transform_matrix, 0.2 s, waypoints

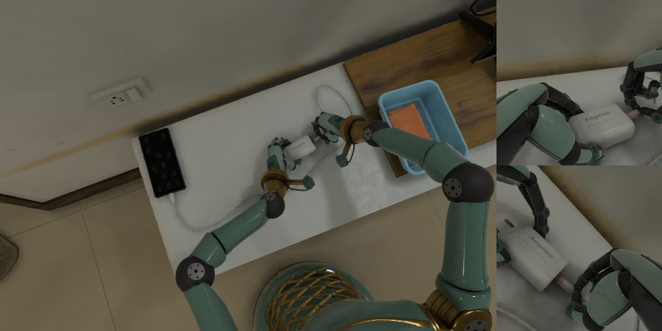R 503 -163 8, -8 14 -99, 97 25 -4, 0, tips 14 32 91, 16 43 93, 6 38 53. L 489 -78 16, 12 -66 -74, -99 -17 -1, 37, tips 13 -11 104, 16 -61 105, 4 -61 104. Camera 306 102 917, 20 -7 -98, -36 -93 -1
right matrix: -0.240 0.967 -0.082 0.503 0.958 0.249 0.142 -0.163 0.158 -0.045 -0.986 0.008; gripper: 0.000; thumb: 0.014 0.032 0.091; index: 0.016 0.043 0.093; middle: 0.006 0.038 0.053
left matrix: 0.118 -0.986 0.116 0.489 -0.732 -0.166 -0.661 -0.078 0.671 -0.007 -0.741 0.016; gripper: 0.037; thumb: 0.013 -0.011 0.104; index: 0.016 -0.061 0.105; middle: 0.004 -0.061 0.104

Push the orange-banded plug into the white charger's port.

right matrix: -0.242 0.966 -0.086 0.500 0.957 0.253 0.143 -0.159 0.160 -0.048 -0.986 0.008; thumb: 0.016 0.042 0.086; index: 0.018 0.033 0.085
left matrix: 0.111 -0.988 0.107 0.489 -0.732 -0.154 -0.664 -0.080 0.672 -0.004 -0.740 0.010; gripper: 0.022; thumb: 0.016 -0.052 0.089; index: 0.017 -0.035 0.095; middle: 0.004 -0.049 0.100
